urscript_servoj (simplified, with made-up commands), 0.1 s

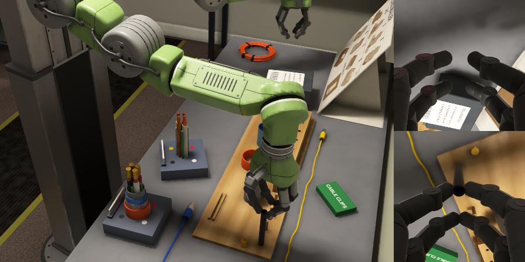R joints -7 32 22 35 34 -107 -133, 627 -129 917, 0 0 -100, -99 11 0, 9, tips 18 -12 147, 18 12 147, -18 6 146, -18 -7 146. L joints 54 37 -28 101 124 144 -76, 354 575 957, 0 -1 -100, 82 58 0, 15, tips 18 16 147, 18 -15 147, -18 -15 147, -18 15 147. Torso joints 844. Base. Camera 872 -772 1626, -44 66 -61, 83 55 0
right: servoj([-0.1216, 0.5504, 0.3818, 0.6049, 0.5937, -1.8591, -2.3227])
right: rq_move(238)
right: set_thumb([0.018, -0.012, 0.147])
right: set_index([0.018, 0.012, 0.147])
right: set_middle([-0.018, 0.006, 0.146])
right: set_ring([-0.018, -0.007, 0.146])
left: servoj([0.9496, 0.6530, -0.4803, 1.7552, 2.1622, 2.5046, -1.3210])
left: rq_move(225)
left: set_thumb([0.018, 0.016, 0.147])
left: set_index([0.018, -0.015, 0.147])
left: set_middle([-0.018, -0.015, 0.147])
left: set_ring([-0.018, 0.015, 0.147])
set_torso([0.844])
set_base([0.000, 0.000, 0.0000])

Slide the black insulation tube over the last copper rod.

right: servoj([-0.1210, 0.5282, 0.4406, 0.6186, 0.6285, -1.9313, -2.2875])
right: rq_move(255)
right: set_thumb([0.018, -0.008, 0.145])
right: set_index([0.018, 0.005, 0.145])
right: set_middle([-0.018, 0.002, 0.145])
right: set_ring([-0.018, -0.003, 0.144])
left: rq_move(224)
left: set_thumb([0.018, 0.016, 0.146])
left: set_index([0.018, -0.016, 0.147])
left: set_middle([-0.018, -0.016, 0.147])
left: set_ring([-0.018, 0.016, 0.147])
set_base([0.000, 0.000, 0.0003])
